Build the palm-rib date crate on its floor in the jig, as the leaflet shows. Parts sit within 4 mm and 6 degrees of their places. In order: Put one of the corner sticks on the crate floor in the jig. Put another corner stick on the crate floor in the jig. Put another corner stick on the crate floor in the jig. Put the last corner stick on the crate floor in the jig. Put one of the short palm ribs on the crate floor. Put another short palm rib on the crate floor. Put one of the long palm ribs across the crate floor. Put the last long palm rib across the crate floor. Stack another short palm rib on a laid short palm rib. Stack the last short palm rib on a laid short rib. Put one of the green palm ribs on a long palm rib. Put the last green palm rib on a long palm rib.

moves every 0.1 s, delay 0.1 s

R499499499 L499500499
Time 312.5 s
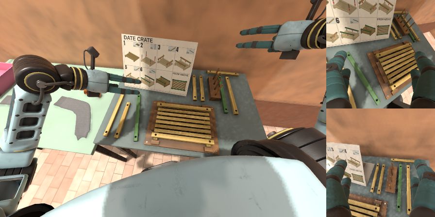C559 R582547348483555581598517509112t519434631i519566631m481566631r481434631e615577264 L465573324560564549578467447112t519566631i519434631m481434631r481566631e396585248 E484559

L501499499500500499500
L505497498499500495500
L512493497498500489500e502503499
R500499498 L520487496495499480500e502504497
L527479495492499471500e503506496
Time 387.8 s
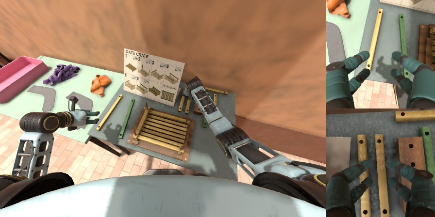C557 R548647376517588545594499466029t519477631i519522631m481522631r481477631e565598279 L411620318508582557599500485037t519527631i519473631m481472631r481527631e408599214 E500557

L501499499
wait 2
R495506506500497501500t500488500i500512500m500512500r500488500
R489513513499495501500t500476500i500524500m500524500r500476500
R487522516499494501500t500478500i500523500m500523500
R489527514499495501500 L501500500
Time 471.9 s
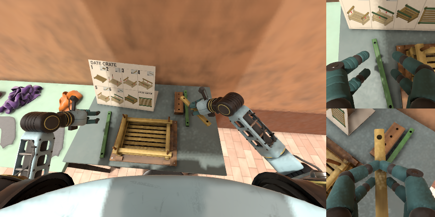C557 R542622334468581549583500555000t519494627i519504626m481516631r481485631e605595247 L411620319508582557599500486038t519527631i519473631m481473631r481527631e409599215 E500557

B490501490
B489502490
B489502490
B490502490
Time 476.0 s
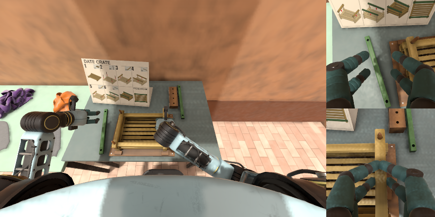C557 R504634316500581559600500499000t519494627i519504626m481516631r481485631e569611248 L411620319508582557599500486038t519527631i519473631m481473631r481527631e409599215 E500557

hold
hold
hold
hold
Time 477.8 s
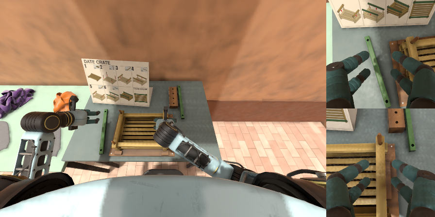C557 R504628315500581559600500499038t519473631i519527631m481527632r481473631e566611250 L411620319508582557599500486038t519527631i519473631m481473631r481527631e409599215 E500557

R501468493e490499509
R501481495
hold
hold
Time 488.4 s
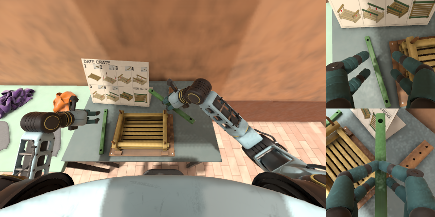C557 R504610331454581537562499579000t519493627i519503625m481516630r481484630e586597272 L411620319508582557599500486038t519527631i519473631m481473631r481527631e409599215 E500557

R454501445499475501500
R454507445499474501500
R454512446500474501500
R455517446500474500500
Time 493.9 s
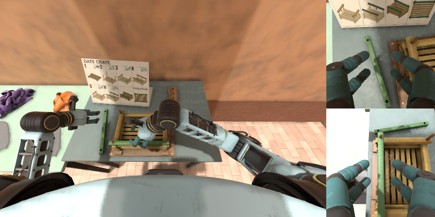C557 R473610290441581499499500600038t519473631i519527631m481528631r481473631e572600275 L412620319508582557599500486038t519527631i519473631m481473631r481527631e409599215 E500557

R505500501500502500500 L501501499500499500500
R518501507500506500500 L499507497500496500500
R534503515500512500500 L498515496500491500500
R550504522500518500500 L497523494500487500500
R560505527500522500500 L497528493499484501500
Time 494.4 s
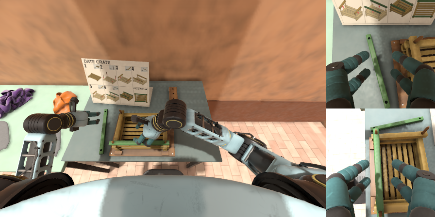C557 R482611294442581505509500600038t519473631i519527631m481528631r481473631e580600272 L411624318504582557600499494038t519527631i519473631m481473631r481527631e412600213 E500557

R565505529500524500500 L496530493499483501500
R567506529500524499500 L495529493499483501500
R568506527500525499500 L495525494500485500500
R569506525500525499500 L497519495500489500500
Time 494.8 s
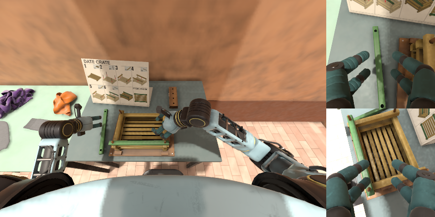C557 R502612304445581520535501594038t519473631i519527631m481528631r481473631e597596262 L408633316493583556599500512038t519527631i519473631m481473631r481527631e419603211 E500557

R570505523500525499500e550471465 L498511497
R571505521500525499500e548465465
R572505519500525499500
R572506516500525499500
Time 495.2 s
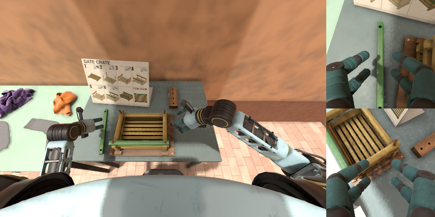C557 R525614312453581534560501580038t519473631i519527631m481528631r481473631e613586251 L408636316490583556598500518038t519527631i519473631m481473631r481527631e421603210 E500557

R573506514500525499500
R571506512500525499500
R567505509500523499500
R560504507501521499500e521444478
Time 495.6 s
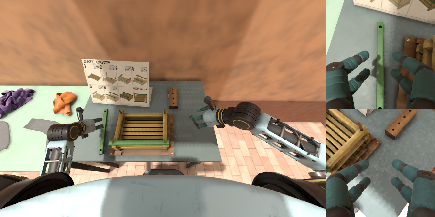C557 R549617317464582545580502560038t519473631i519527631m481528631r481473631e625568240 L408636316490583556598500518038t519527631i519473631m481473631r481527631e421603210 E500557

R558503506501520499500e507476468
R562504504500522499500e494509454
R570504503500524498500e487524447
R575506500500525498500e483523450
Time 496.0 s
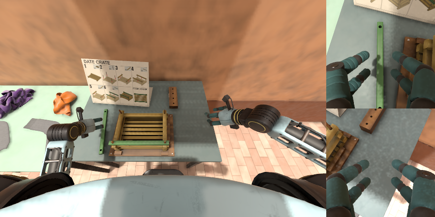C557 R568617319475581553591502541038t519473631i519527631m481528631r481473631e626564228 L408636316490583556598500518038t519527631i519473631m481473631r481527631e421603210 E500557

R569506500500523498500
R558505500499520498500
R540503500499514499500
R522502500
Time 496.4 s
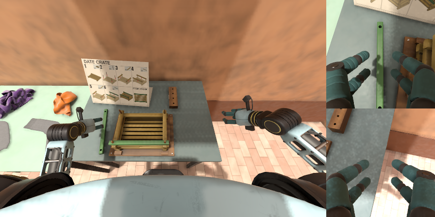C557 R588619320488582556598501519038t519473631i519527631m481528631r481473631e621569218 L408636316490583556598500518038t519527631i519473631m481473631r481527631e421603210 E500557

R509501499500504499500
hold
hold
hold
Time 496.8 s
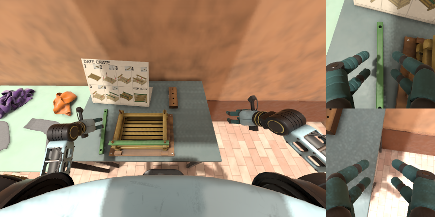C557 R591619320491582557599500516038t519473631i519527631m481528631r481473631e621569217 L408636316490583556598500518038t519527631i519473631m481473631r481527631e421603210 E500557

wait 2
L499500499500499500500
hold
L499500500
L499500500
hold
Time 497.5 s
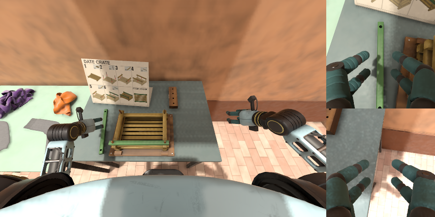C557 R591619320491582557599500516038t519473631i519527631m481528631r481473631e621570217 L407636316490583555598500518038t519527631i519473631m481473631r481527631e421603210 E500557

hold
L499515504
L498530508e501503506
L497546512e503505510
R499500500 L497552512e503506512
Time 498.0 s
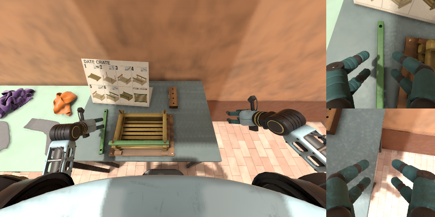C557 R591619320491582557599500516038t519473631i519527631m481528631r481473631e621570217 L407642318490583555598500519038t519527631i519473631m481473631r481527631e422604212 E500557

L497549510e505505511
L499541506t500494500i500505500m500506500r500495500
L499526502t500488500i500511500m500512500r500488500
L500515500t500488500i500512500
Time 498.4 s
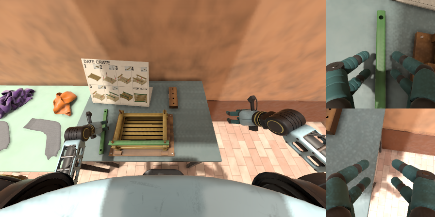C557 R591620320491582557599500516038t519473631i519527631m481528631r481473631e621569217 L406657321490583555598500518033t519524631i519475631m481475631r481525631e423606215 E500557

Lt500497500i500506500m500505500r500494500
Lt500493498i500510497m500510497r500490497
Lt500486493i500520490m500522490r500479490
Lt500478488i500530482m500533481r500467481
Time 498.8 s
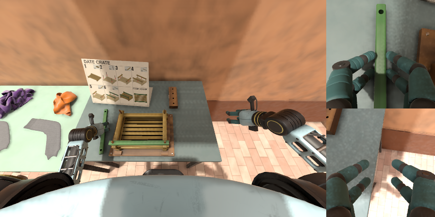C557 R591620320491582557599500516038t519473631i519527631m481528631r481473631e621570217 L406659321490583555598500518011t519514630i519487630m481483631r481517631e424606215 E500557

L499500499t500482490i500526484m500535480r500466480
L499498499t500487493i500519488m500534480
L499490498i500519488
L500480497r500467480
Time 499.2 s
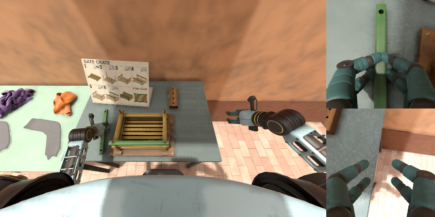C557 R591620320491582557599500516038t519473631i519527631m481528631r481473631e621570217 L406659321490583555598500518000t519506626i519496625m481484630r481516630e424606215 E500557

L500475496
L501475496t500488493
L500482497
hold
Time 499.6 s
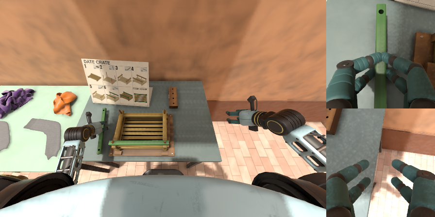C557 R591620320491582557599500516038t519473631i519527631m481528631r481473631e621570217 L407652320490583555598500518000t519506626i519496625m481484630r481516630e423605214 E500557

hold
hold
hold
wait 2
L504491500500506500500
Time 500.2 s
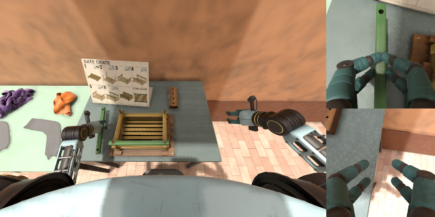C557 R591620320491582557599500516038t519473631i519527631m481528631r481473631e621570217 L406650320490583555598500518000t519506626i519496625m481484630r481516630e423605213 E500557

L508482501500511500500
L513471503500518500500
L516464503500522500500
L518460504500525500500e465487507
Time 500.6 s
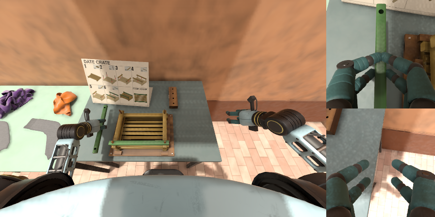C557 R591620320491582557599500516038t519473631i519527631m481528631r481473631e621570217 L410643321498583556600500503000t519506626i519496625m481484630r481516630e417603214 E500557

L519458504500525499500
L519458504500526499500
L519458504500526499500
L520460505500526500500
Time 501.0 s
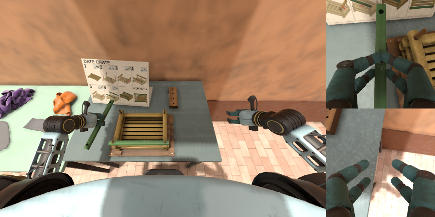C557 R591619320491582557599500516038t519473631i519527631m481528631r481473631e621569217 L417629322514583555597500475000t519506626i519496625m481484630r481516630e407599217 E500557

L522462506500526500500
L525468506500526500500
L529474507500526499500
L533481508500526499500
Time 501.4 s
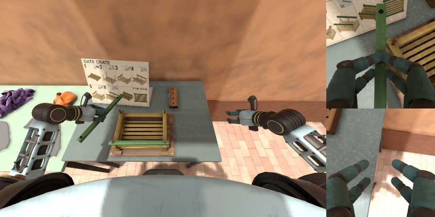C557 R591619320491582557599500516038t519473631i519527631m481528631r481473631e621569217 L425619324528583548586501449000t519506626i519496625m481484630r481516630e399596225 E500557

L537487508500526499500
L540492509500526499500
L542496510500526499500
L544498510500526499500
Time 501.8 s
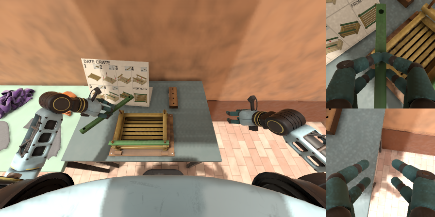C557 R591619320491582556599500516038t519473631i519527631m481528631r481473631e621569217 L438616327541583538568500426000t519506626i519496625m481484630r481516630e396594236 E500557

L544500510500526500500
L544501510500526500500
L544502510500526499500
L544504510500526499500
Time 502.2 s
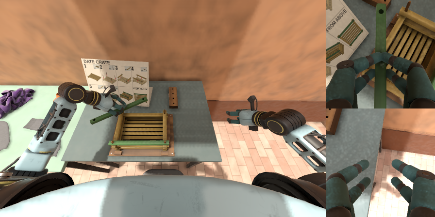C557 R591619320491582556599500516038t519473631i519527631m481528631r481473631e621569217 L452616330550583524544499410000t519506626i519496625m481484630r481516630e398594249 E500557

L544507510501526499500
L543510510501526499500
L541511509501525499500
L536511508501521500500
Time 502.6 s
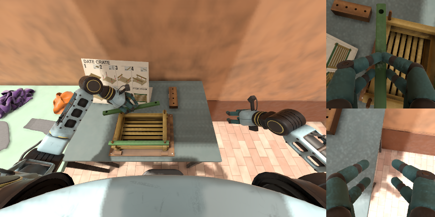C557 R591619320491582556599500516038t519473631i519527631m481528631r481473631e621569216 L466619333556583509516499401000t519506626i519496625m481484630r481516630e406595261 E500557

L529509506501517500500
L518505503
L508502501500505500500
hold
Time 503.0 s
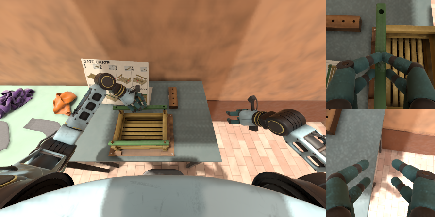C557 R591619320491582556599500516038t519473631i519527631m481528631r481473631e620570216 L473622335556583501501500400000t519506626i519496625m481484630r481516630e410595268 E500557

hold
hold
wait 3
L500504499
L500509498
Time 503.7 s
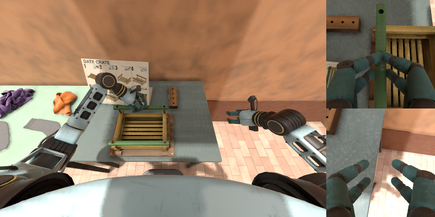C557 R591619320491582556599500516038t519473631i519527631m481528631r481473631e621570216 L474622335556583500501499400000t519506626i519496625m481484630r481516630e411595268 E500557

L500514498
L500515498
L500517499
L500518499500501500500
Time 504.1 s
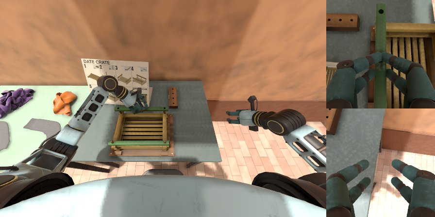C557 R591619320491582556599500516038t519473631i519527631m481528631r481473631e621570216 L474627335556583500501499400000t519506626i519496625m481484630r481516630e411596267 E500557

L501520498
R499499499 L501520498
L500515498
hold
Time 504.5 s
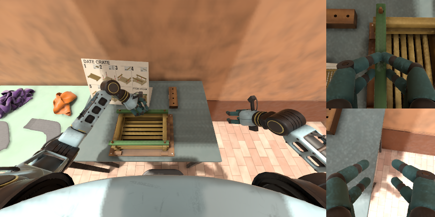C557 R591619320491582556599500516038t519473631i519527631m481528631r481473631e621570216 L474633335556583499500499400000t519506626i519496625m481484630r481516630e412598266 E500557

hold
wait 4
Lt500492496i500514492m500528485r500472485
Lt500505501i500498501m500511495r500489495
Lt500518504i500481505m500493500r500507500
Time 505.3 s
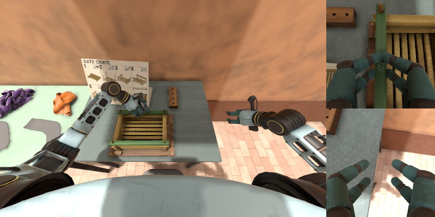C557 R591619320491582556599500516038t519473631i519527631m481528631r481473631e621570216 L474634335556583500500499400000t519507627i519496625m481484630r481516630e412598266 E500557

Lt500520505i500477506m500489501r500511501
Lt500515503m500488501r500512501
L500500499m500492501r500508501
Lm500497500r500503500
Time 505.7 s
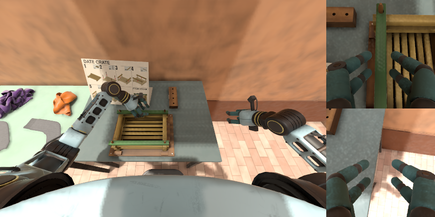C557 R591619320491582556599500516038t519473631i519527631m481528631r481473631e621570216 L474634335556583499500499400036t519526631i519474631m481473631r481527631e412598265 E500557

hold
L499489499
L499474499
L495457499
L490445499
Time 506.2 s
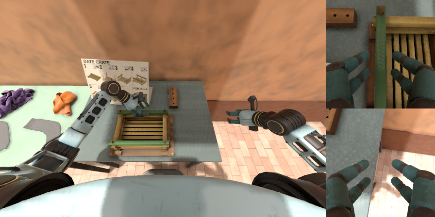C557 R591619320491582556599500516038t519473631i519527631m481528631r481473631e621570216 L474630335556583500500499400038t519527631i519473631m481473631r481527631e411597267 E500557

L486445499
L485452499
L489467499
L493482499
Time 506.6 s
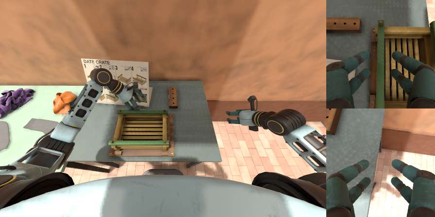C557 R591619320491582557599500516038t519473631i519527631m481528631r481473631e621570216 L470613335556583500501500400038t519527631i519473631m481473631r481527631e408593270 E500557

hold
hold
hold
L492501497500495500500
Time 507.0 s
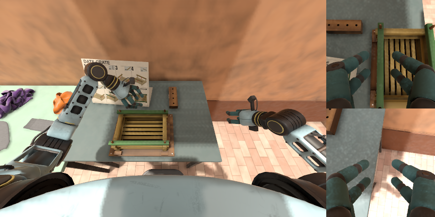C557 R591619320491582556599500516038t519473631i519527631m481528631r481473631e621570216 L469610335556583500500499400038t519527631i519473631m481473631r481527631e408592270 E500557

L484502494500489500500
L475504491500483500500
L469505489500479500500
L466505488500477500500
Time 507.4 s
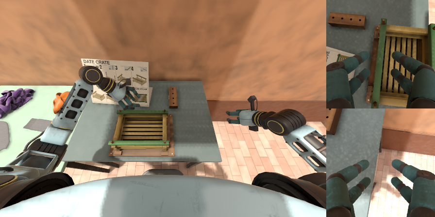C557 R591619320491582556599500516038t519473631i519527631m481528631r481473631e621570216 L463611333556583508516499401038t519527631i519473631m481473631r481527631e403593263 E500557

L464505488500476500500
L464505489501475500500
L465505489501475500500
L465506489500475500500e491501459
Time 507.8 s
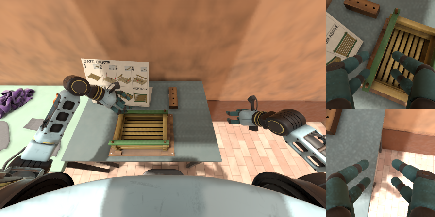C557 R591619320491582556599500516038t519473631i519527631m481528631r481473631e621569217 L451613330551582524543500409038t519527631i519473631m481473631r481527631e397593249 E500557

L465506488500475500500
L465506488500475500500
L465506488500475500500
L465506489500476500500
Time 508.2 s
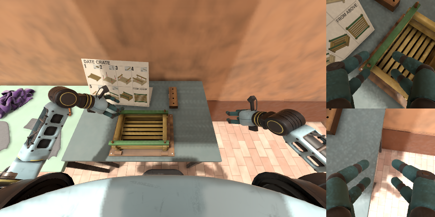C557 R591620320491582557599500516038t519473631i519527631m481528631r481473631e621570217 L440615327543582538566500425038t519527631i519473631m481473631r481527631e396594236 E500557

L465506489500476501500
L465505489500475501500
L466505489500475501500
L465506489500475500500
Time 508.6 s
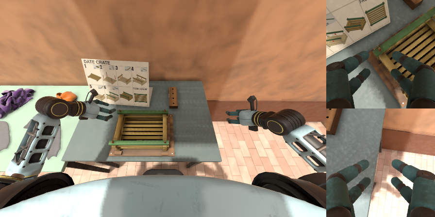C557 R591620320491582556599500516038t519473631i519527631m481528631r481473631e621569217 L428617324531582548584500446038t519527631i519473631m481473631r481527631e398594225 E500557

L466506489500475500500
L466506489500475500500
L467506490500476501500
L471505491500479501500
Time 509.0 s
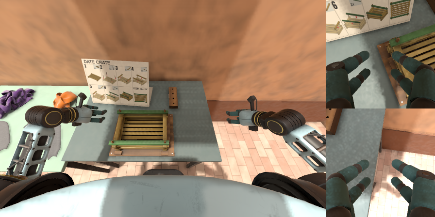C557 R591620320491582557599500516038t519473631i519527631m481528631r481473631e621570217 L417618321517582555596500471038t519527631i519473631m481473631r481527631e402596217 E500557

L477504493500483500500
L486502495500489500500
hold
hold
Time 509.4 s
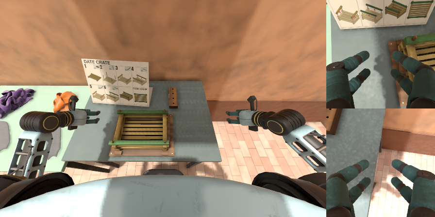C557 R591620320491582557599500516038t519473631i519527631m481528631r481473631e621570217 L411619319509582557599500485038t519527631i519473631m481473631r481527631e405597214 E500557

hold
hold
hold
hold
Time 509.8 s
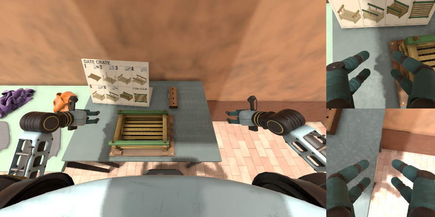C557 R591620320491582557599500516038t519473631i519527631m481528631r481473631e621570217 L411620319508582557599500486038t519527631i519473631m481473631r481527631e405597214 E500557

hold
hold
hold
hold
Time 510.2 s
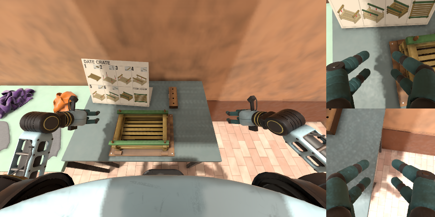C557 R591620320491582557599500516038t519473631i519527631m481528631r481473631e621570217 L411620319508582557599500486038t519527631i519473631m481473631r481527631e405597214 E500557

done
